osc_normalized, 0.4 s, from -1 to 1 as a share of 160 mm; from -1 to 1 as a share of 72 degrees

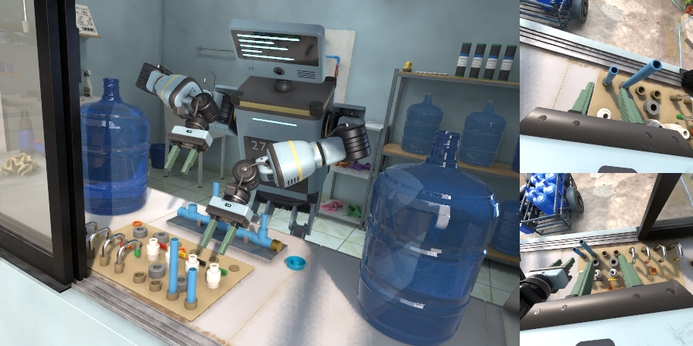R 598 -122 306, 68 -1 -74, -1 -100 0, 44. L 681 48 152, 66 -8 -75, -11 -99 1, 44. Base. Camera 1428 418 608, -90 -32 -29, -36 93 10

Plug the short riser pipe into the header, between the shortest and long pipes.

[0.000, 0.000, 0.000, 0.000, 0.000, 0.000, 0.20, 0.094, -0.081, -0.222, 0.002, -0.004, -0.017, 0.20, 0.000, 0.000, 0.000]
